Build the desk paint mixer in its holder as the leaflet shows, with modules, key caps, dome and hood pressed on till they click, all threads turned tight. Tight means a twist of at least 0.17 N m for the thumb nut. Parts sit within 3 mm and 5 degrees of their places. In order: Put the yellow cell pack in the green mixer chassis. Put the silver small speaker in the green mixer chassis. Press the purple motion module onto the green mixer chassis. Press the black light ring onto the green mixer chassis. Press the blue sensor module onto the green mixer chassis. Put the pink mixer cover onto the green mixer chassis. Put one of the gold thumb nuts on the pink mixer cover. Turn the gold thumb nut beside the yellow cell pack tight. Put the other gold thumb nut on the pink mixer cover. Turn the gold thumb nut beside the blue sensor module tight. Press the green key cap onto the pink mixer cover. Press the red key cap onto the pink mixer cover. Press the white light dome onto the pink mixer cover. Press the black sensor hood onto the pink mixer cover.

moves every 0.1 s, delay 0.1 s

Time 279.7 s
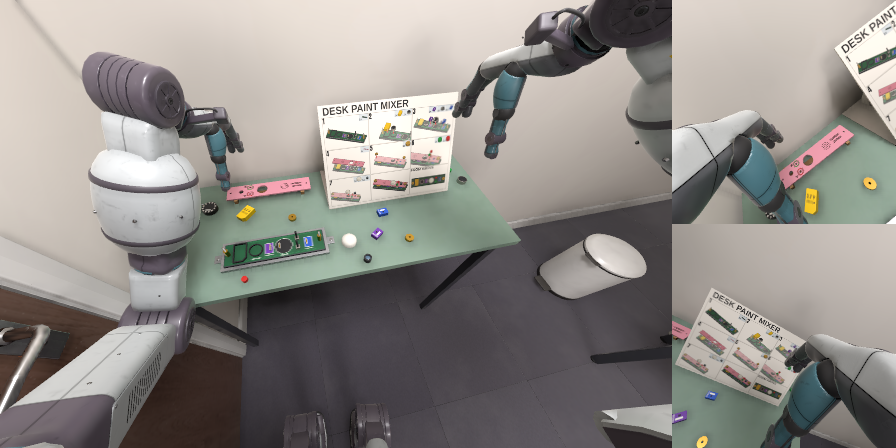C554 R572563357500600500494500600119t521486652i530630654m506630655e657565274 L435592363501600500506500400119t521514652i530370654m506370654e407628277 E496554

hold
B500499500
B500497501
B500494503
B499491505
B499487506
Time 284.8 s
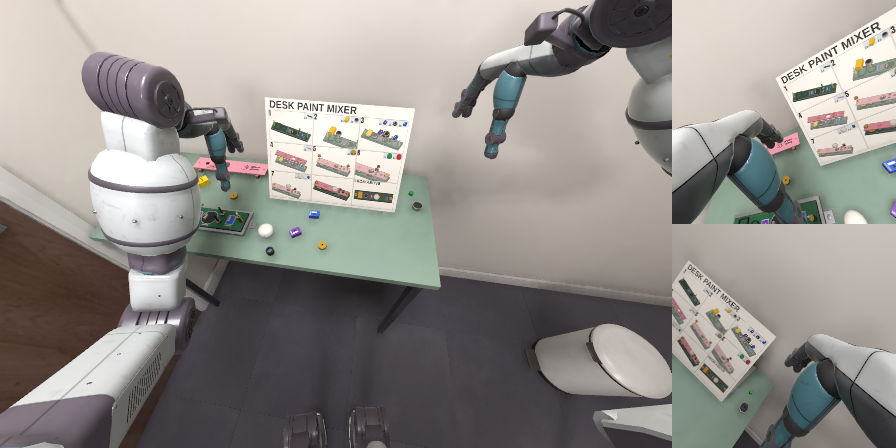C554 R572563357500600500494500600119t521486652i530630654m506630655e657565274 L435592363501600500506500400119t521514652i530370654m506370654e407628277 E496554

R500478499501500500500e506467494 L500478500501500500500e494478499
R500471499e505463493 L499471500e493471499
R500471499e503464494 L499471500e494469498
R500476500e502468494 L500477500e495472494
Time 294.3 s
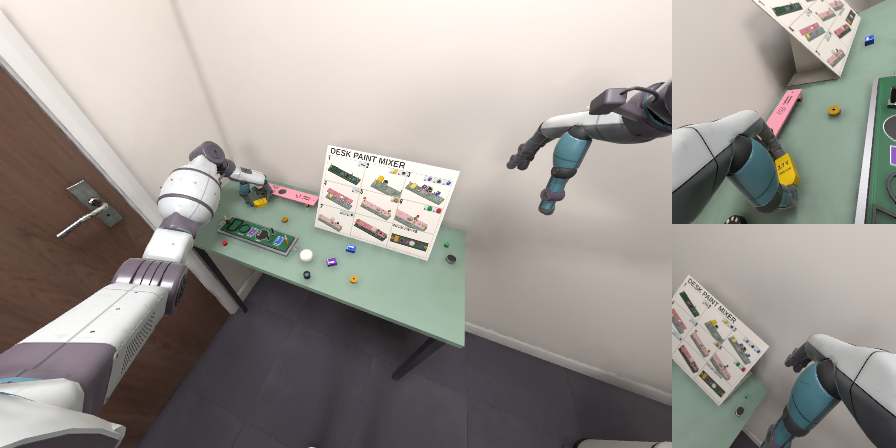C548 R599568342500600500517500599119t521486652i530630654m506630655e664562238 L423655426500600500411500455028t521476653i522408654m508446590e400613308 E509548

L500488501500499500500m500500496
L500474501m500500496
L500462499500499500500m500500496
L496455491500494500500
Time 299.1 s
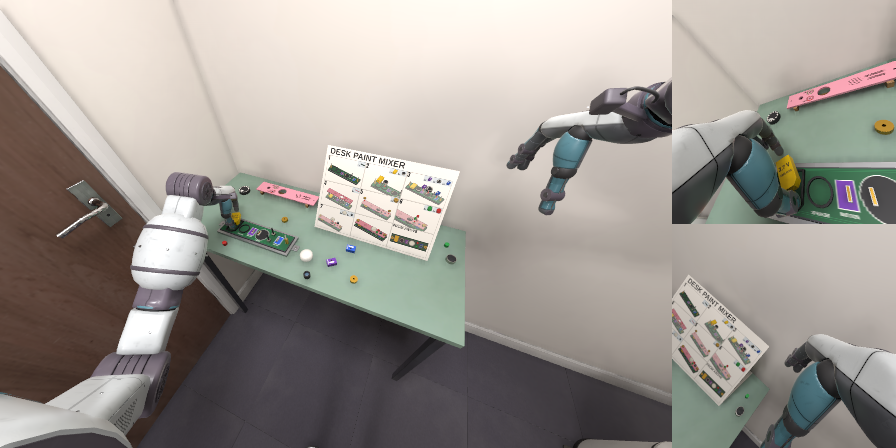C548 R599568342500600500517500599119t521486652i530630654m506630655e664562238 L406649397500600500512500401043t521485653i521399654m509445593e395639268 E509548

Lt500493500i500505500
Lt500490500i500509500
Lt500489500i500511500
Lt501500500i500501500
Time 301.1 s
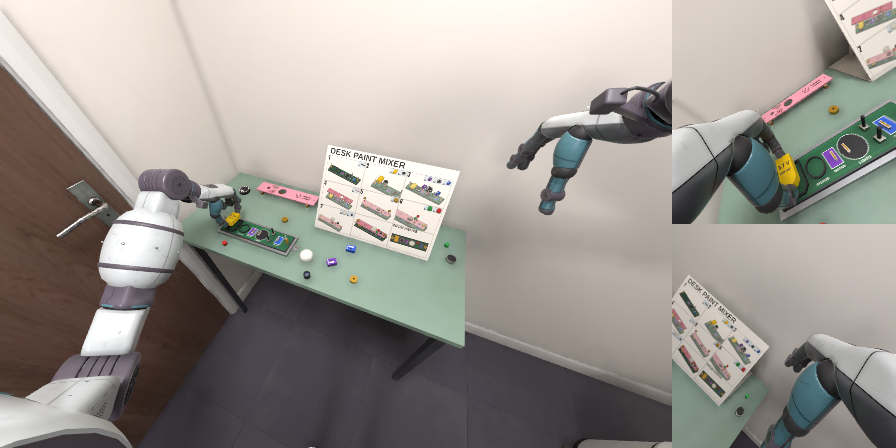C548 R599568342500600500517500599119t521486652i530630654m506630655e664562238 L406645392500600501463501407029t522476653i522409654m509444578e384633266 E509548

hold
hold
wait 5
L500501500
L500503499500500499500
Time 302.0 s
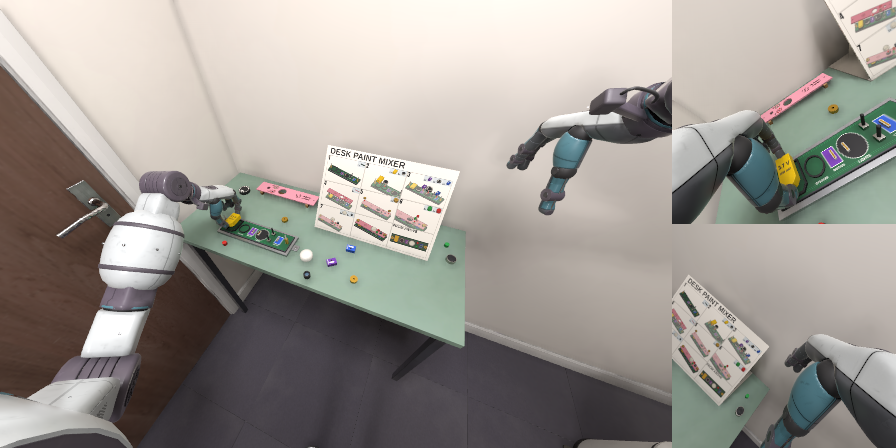C548 R599568342500600500517500599119t521486652i530630654m506630655e664562238 L406646392500600501463501407029t522476653i522409654m509444578e384633265 E509548

L499505499
L499506498500500498500
L499505499
L500505499
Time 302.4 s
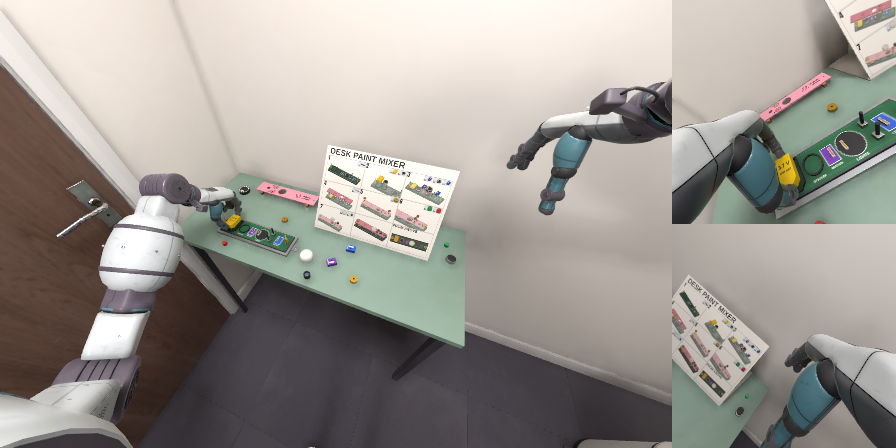C548 R599568342500600500517500599119t521486652i530630654m506630655e664562238 L406648392502600501463502407029t522476653i522409654m509444578e384634264 E509548

L500505500
L500506500
L500506500
L500505500
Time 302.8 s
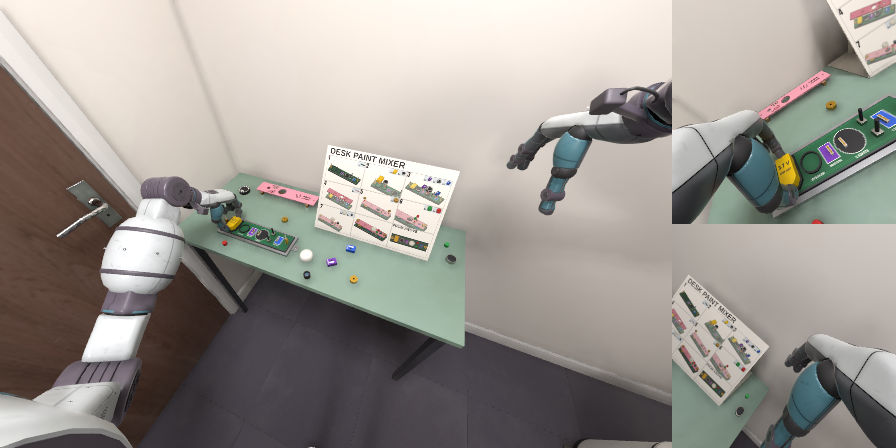C548 R599568342500600500517500599119t521486652i530630654m506630655e664562238 L406650392502600501463502407029t522476653i522409654m509444578e384635263 E509548

L500505500
L500506500
hold
L500500500
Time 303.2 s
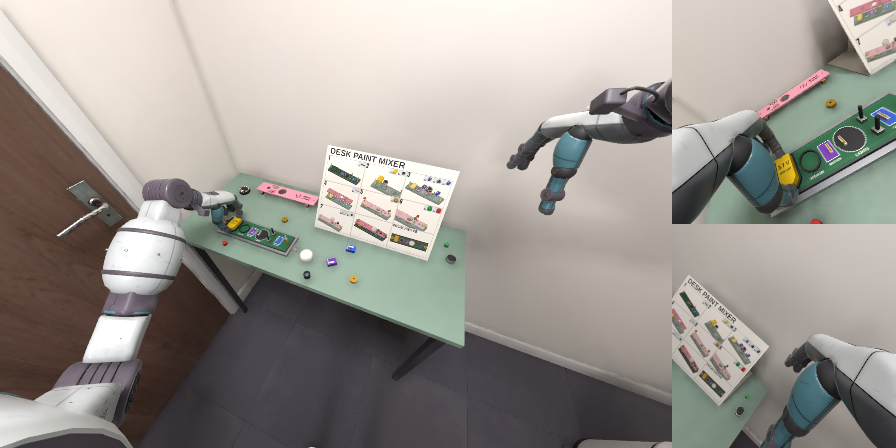C548 R599568342500600500517500599119t521486652i530630654m506630655e664562238 L406651392502600501463502407028t521475653i522409654m509444578e385635263 E509548

hold
Lt503483497
hold
hold
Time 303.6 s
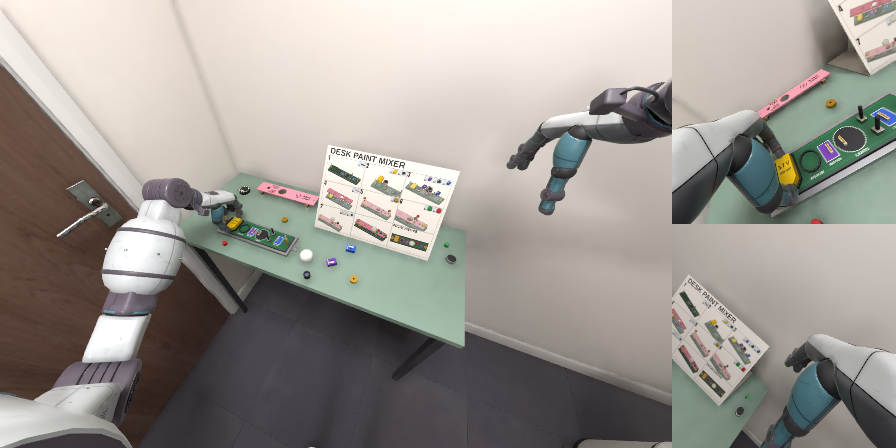C548 R599568342500600500517500599119t521486652i530630654m506630655e664562238 L406651392502600501463502407028t522475653i522409654m509444578e385635263 E509548

hold
Lt501484497i502515497
L501501500t501492499i501507499
L501502500t500501500i500500501
L500501500i500499500
Lt500501500
L500500500t500501500i500500499
Lt500502500i500499500
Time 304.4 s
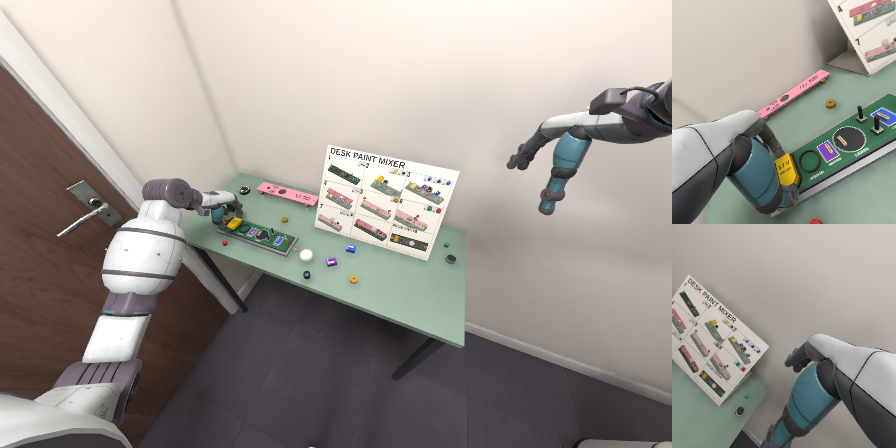C548 R599568342500600500517500599119t521486652i530630654m506630655e664562238 L406651392502600501463502407031t522477653i522407654m509444578e384635263 E509548

Lt500506500i500495500m500500502
Lt500508500i500492500m500501507
Lt500505500i500494500m500502509
Lm500502509
Lm500500507
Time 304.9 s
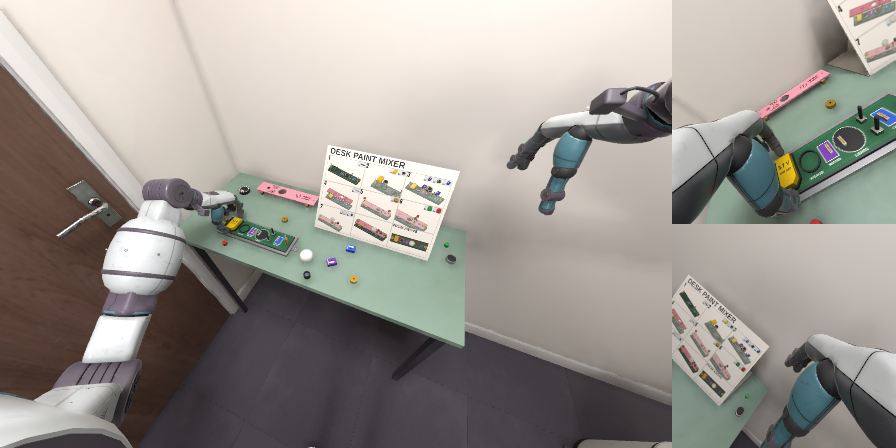C548 R599568342500600500517500599119t521486652i530630654m506630655e664562238 L406651392502600501463502407041t522484653i522400654m509445584e385635263 E509548

L500494500m500500505
L500485500
L504471499t500496500i500504500m500500502
L511459497t499492500i500507500
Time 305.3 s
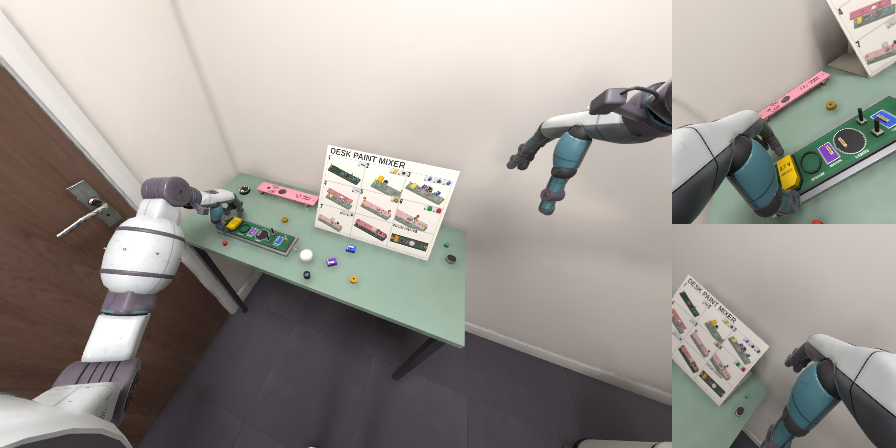C548 R599568342500600500517500599119t521486652i530630654m506630655e664562238 L406649392502600501463502407041t522484653i522399654m509446591e384634263 E509548

L527458492500501500500t499495500i500510500
L547471485500503500500t500496500i500504500
L563487480t500497500i500504500e520512502
L570495478500503500500e526516500
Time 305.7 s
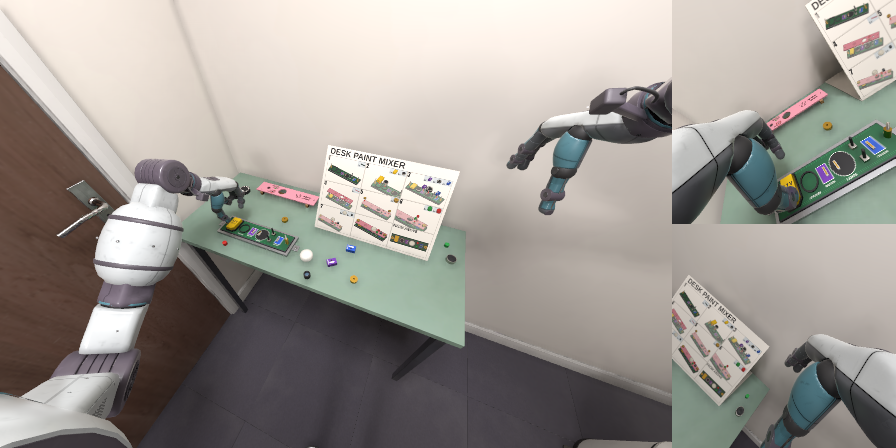C548 R599568342500600500517500599119t521486652i530630654m506630655e664562238 L416634388502600501461502408031t521478653i522408654m509446593e384633267 E509548

L572499477500504500500t500497500i500503500e528516501
L571501476499504500500t501500500i500501500e528514501
L571501477499504499500t501494499i501506499m500500498e530514503
L571500477500503499500t500499500i500501500m500500501
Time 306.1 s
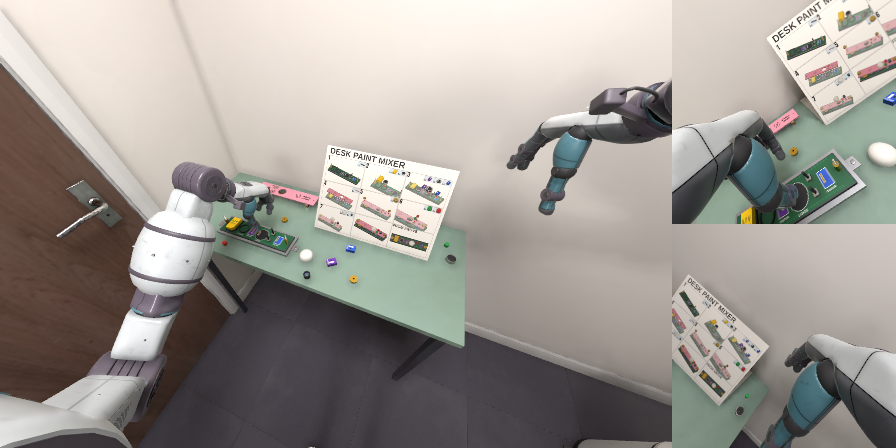C548 R599568342500600500517500599119t521486652i530630654m506630655e664562238 L444633379501600502457502410027t521475653i522410654m509446593e394639267 E509548

L572501477500503500500t500496500i500504500m499500500
L572500477500504500500t500491499i501508499m500500497
L571500477499504500500t500500501i500500501m500500501
L571500476499504500500i499496501m500500501
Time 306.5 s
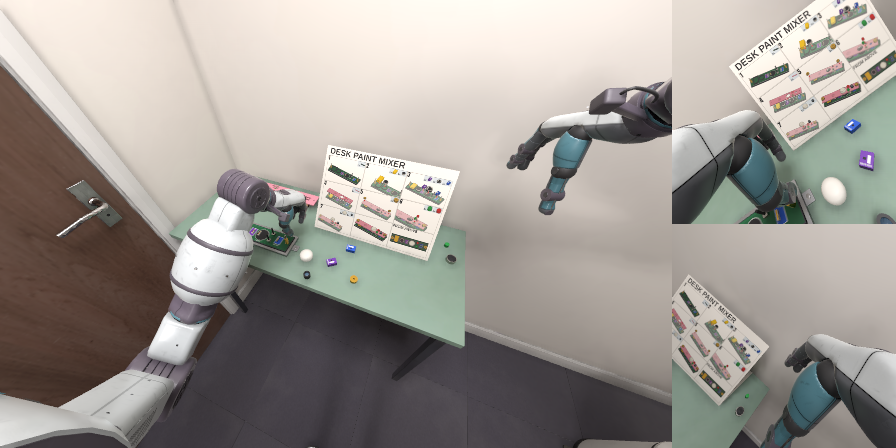C548 R599568342500600500517500599119t521486652i530630654m506630655e664562238 L473633370501600502453502412020t522471653i522414654m508446592e407644269 E509548

L571500476500503500500t499506501e544510506
L571500476500503499500e546509504
L572500477500504499500e541504508
L571499478500504500500e528496517
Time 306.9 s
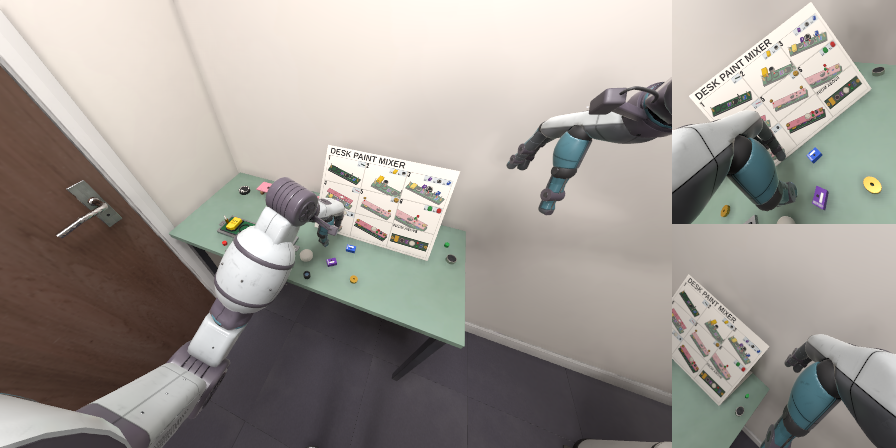C548 R599568342500600500517500599119t521486652i530630654m506630655e664562238 L501633360501600501449501414025t521473653i522411655m508446593e424647272 E509548

L571501477500504500500e518490526
L570500477500503499500e514486532
L571500477500503499500e512479541
L571499477499504499500e516475544
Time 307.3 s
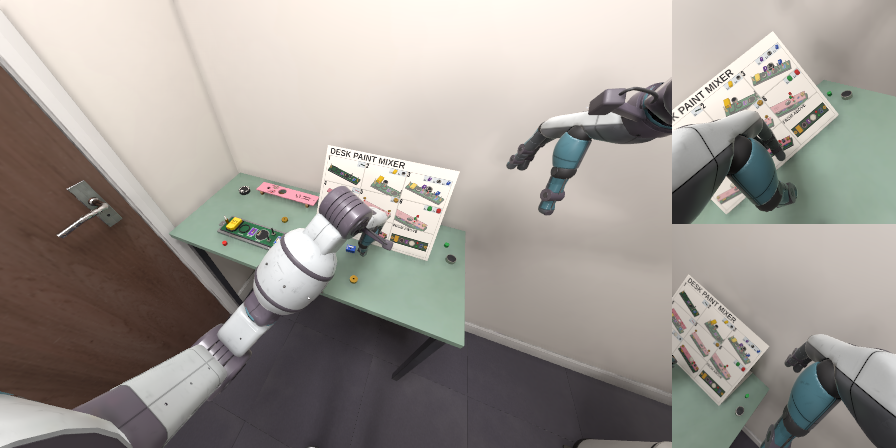C548 R599568342500600500517500599119t521486652i530630654m506630655e664562238 L529633351500600501445501416025t521474653i522410655m508446593e433644281 E509548

L571500477499504499500e520470548
L571501477499504499500e532476537
L571501480500503499500e546484522
L573500483499504499500e558492507
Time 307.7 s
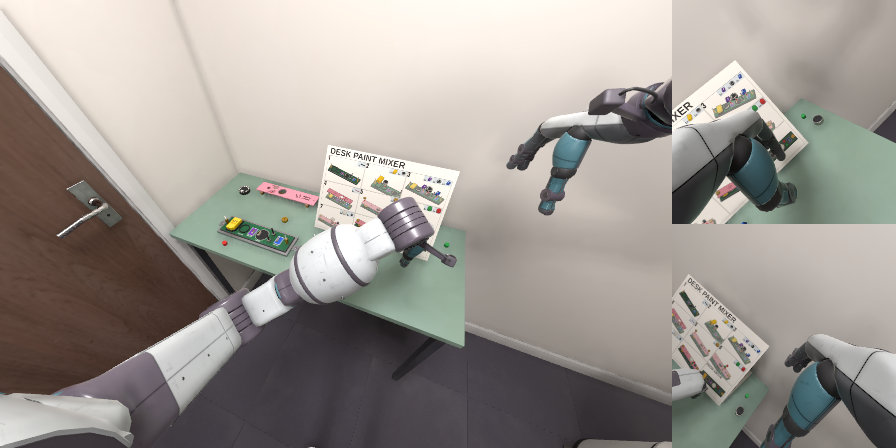C548 R599568342501600500517500599119t521486652i530630654m506630655e664562238 L557633341499600501441501419025t521474653i522410655m508446593e443634299 E509548

L572499494499504499500e559490505
L569499511500504499500e555482510
L557504530500504499500e536469525
L539512547500504499500e514460538
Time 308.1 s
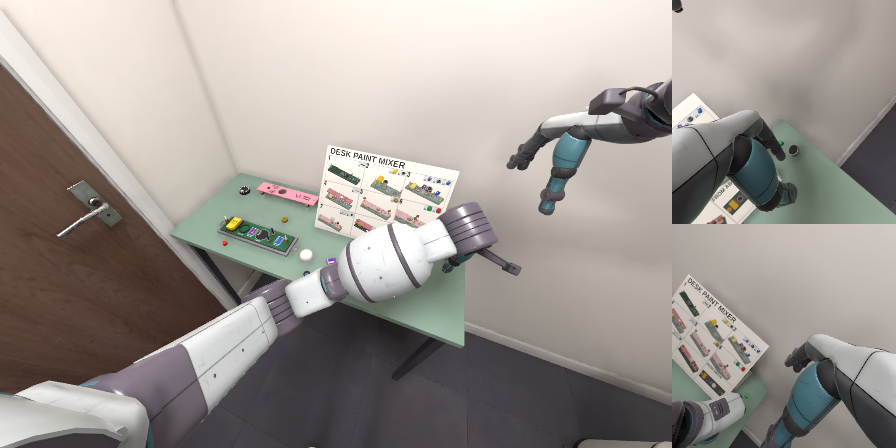C548 R599568342501600500517500599119t521486652i530630654m506630655e664562238 L586633338499600500437500422025t521474653i522410655m508446593e466628303 E509548

L521523548e500469531
L509532533e495491511
L503533515500501497500e495506496
L500526505
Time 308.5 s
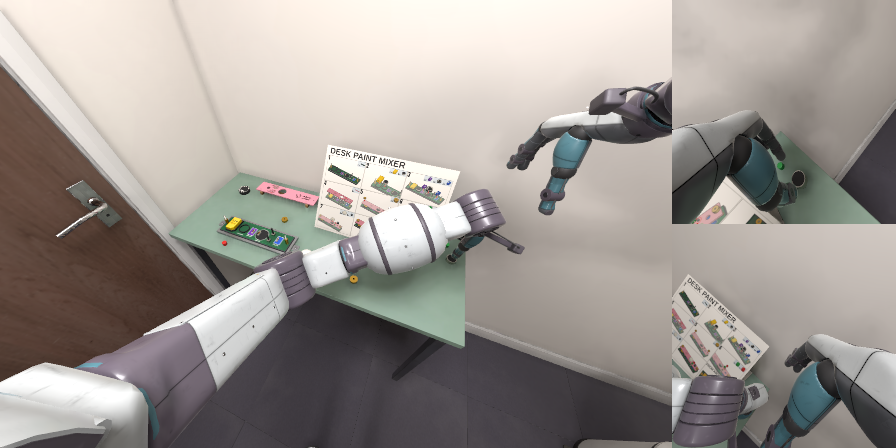C548 R599568342500600500517500599119t521486652i530630654m506630655e664562237 L598641353498600500435499424025t521474653i522410655m508446593e471616313 E509548

L500515502
hold
hold
L499500501
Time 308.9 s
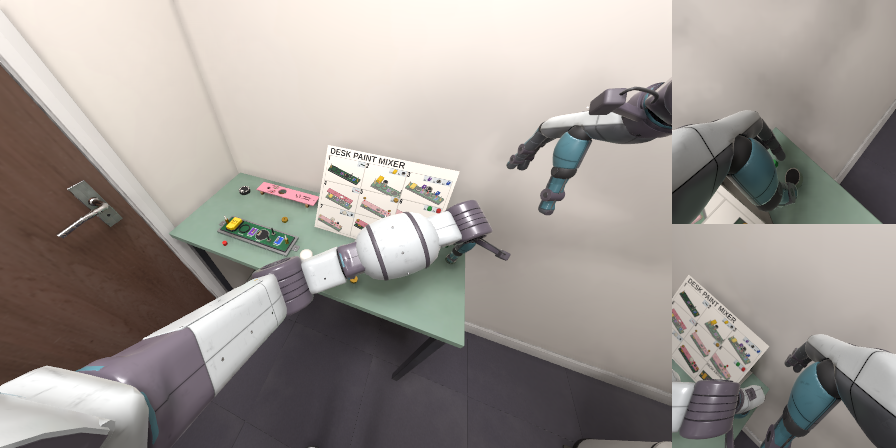C548 R599568342500600500517500599119t521486652i530630654m506630655e664562238 L598648355500600500434500425025t521474653i522410655m508446593e470619312 E509548

hold
hold
hold
hold
L500508500500500501500
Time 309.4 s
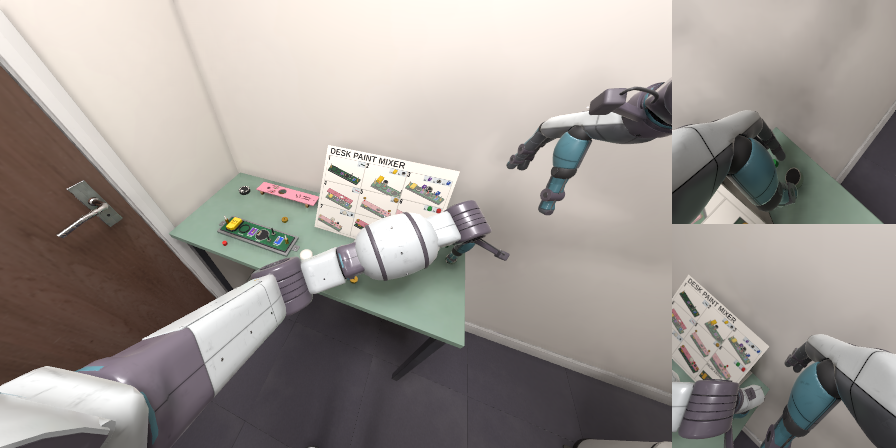C548 R599568342500600500517500599119t521486652i530630654m506630655e664562238 L598648355501600500434501425025t521474653i522410655m508446593e470619311 E509548

L500515499
L500518498
L500514499
L500509500
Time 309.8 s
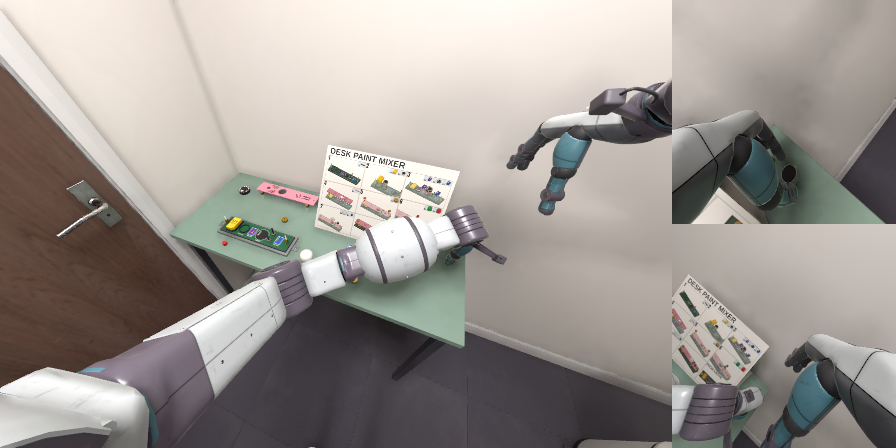C548 R599568342500600500517500599119t521486652i530630654m506630655e664562238 L598653355500600500434500425025t521474653i522410655m508446593e470621310 E509548

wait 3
L500501500
L500502500
L500503500499500500500
L500500500i500500499
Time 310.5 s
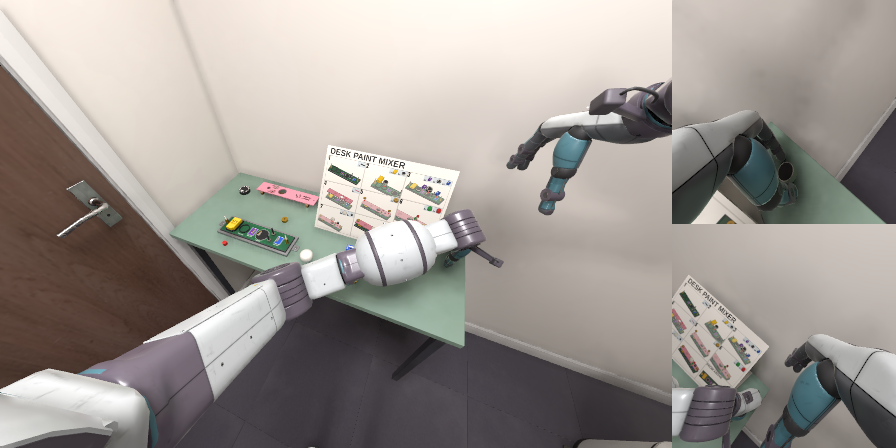C548 R599568342500600500517500599119t521486652i530630654m506630655e664562238 L598655355500600501434500425025t521474653i522411655m508446593e470621309 E509548

L500500500500500500500
hold
hold
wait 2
L500500500499500500500
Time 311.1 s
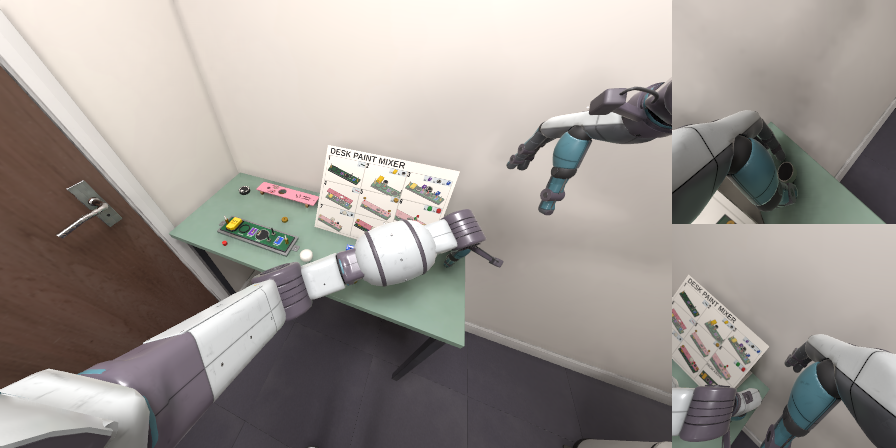C548 R599568342500600500517500599119t521486652i530630654m506630655e664562238 L598655355500600500434500425025t521474653i522411654m508446593e469621309 E509548

L500499500t500498500i500500501
Lt500494500i500503501
Lt501491500i501507500
Lt500489500i501510500
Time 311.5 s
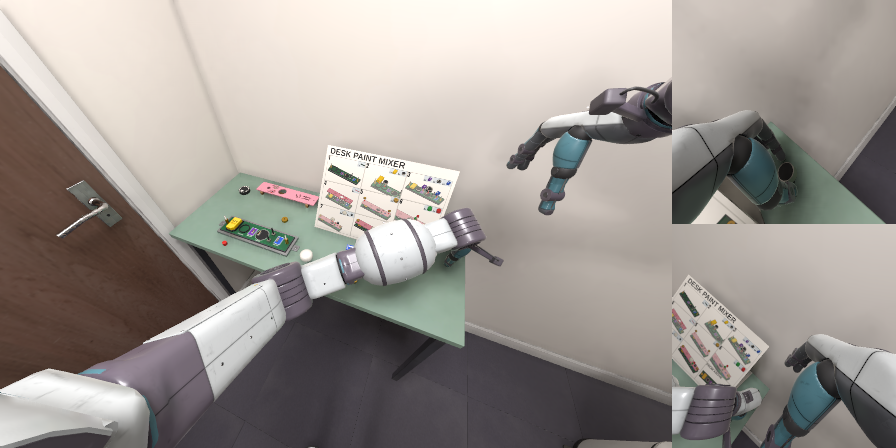C548 R599568342500600500517500599119t521486652i530630654m506630655e664562238 L598655355500600499434500425021t521471653i522412655m508446593e469621309 E509548

Lt500496500i501506500
Lt500501500i500501500
Lt501495498i501506498m500500499
Lt501488497i501512497m500500496
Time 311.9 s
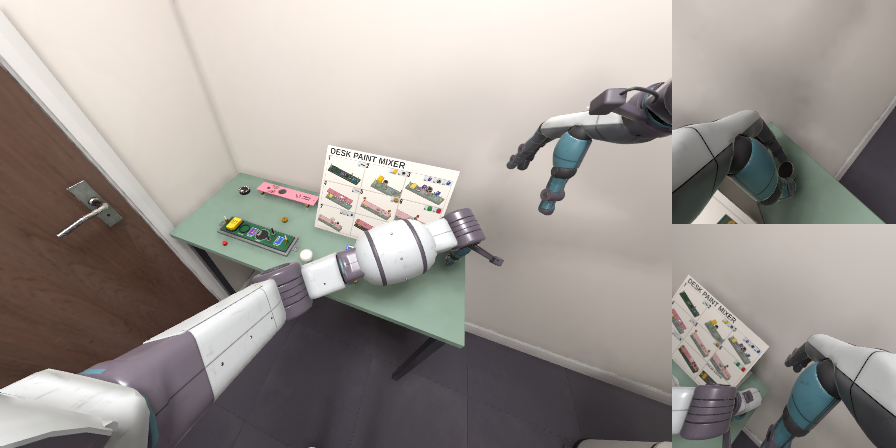C548 R599568342500600500517500599119t521486652i530630654m506630655e664562238 L598655355500600499434500425015t521467653i523417655m508446593e470621309 E509548

L500499500t502482495i502516495
L500491500m500500496
L500481500i503516496m500500496
L500466498t502483496m500500496
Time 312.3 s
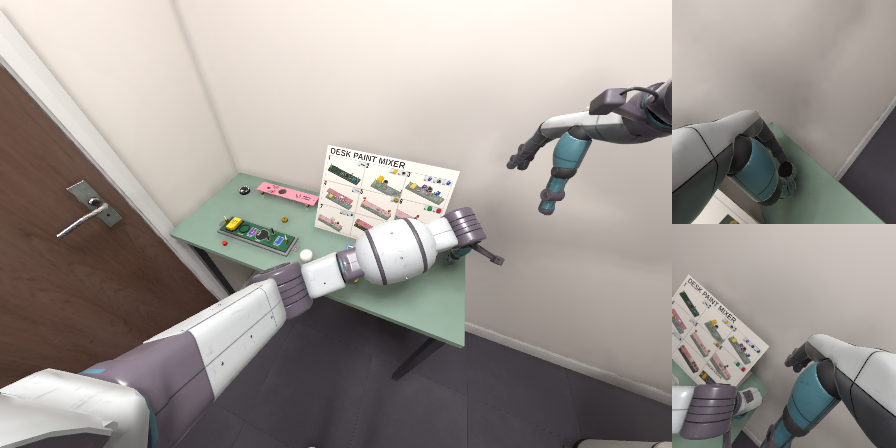C548 R599568342500600500517500599119t521486652i530630654m506630655e664562238 L598653355500600499434500425012t522464653i523419654m508446588e470621309 E509548

L498456494m500500496
L493453480m500500496e498491509
L485462465e491499504
L470478456i502517495m500500496e476510497
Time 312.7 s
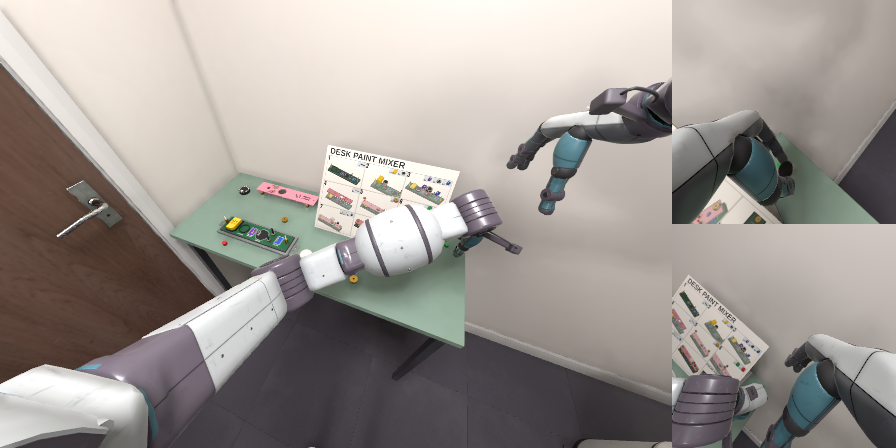C548 R599568342500600500517500599119t521486652i530630654m506630655e664562238 L596636350501600500434500425011t522464653i524418655m508446583e470618312 E509548

L455492458e463517492
L440500475e448515493
L432501495m500499498e439510496
L428500512e434503498
